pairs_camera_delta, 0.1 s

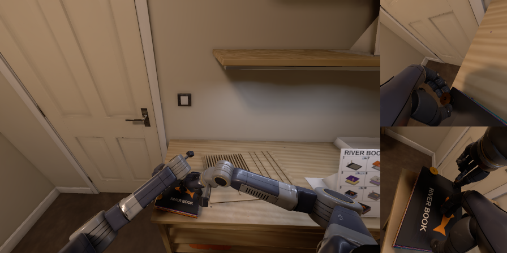R 4 307 609, -1 82 57, -89 -27 37, 50, tips 16 15 124, 23 79 125, 6 80 125, -10 40 66, -22 39 59. L -119 264 664, 0 82 58, 78 36 -51, 17, tips 14 -31 123, 23 -64 124, 6 -63 123, -10 -40 61, -21 -39 55. Base. Camera 665, 0 -82 -57

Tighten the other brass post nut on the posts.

R: position x=+0 y=+8 z=+4 rotation rx=-0.3 ry=+0.3 rz=-0.2 grip=+1 thumb thumb_x=+1 thumb_y=+0 thumb_z=+1 index index_x=+0 index_y=+0 index_z=+0 middle middle_x=+0 middle_y=+1 middle_z=+1 ring ring_x=+0 ring_y=+0 ring_z=+0 little little_x=+0 little_y=+0 little_z=+0 | L: position x=-2 y=+0 z=+1 rotation rx=-0.5 ry=+21.6 rz=+14.9 grip=-15 thumb thumb_x=+4 thumb_y=-17 thumb_z=-6 index index_x=-1 index_y=+7 index_z=-2 middle middle_x=+0 middle_y=+7 middle_z=-2 ring ring_x=+0 ring_y=+0 ring_z=-2 little little_x=+0 little_y=+0 little_z=-1 | base forward=+0 left=+0 turn_left=+0.0
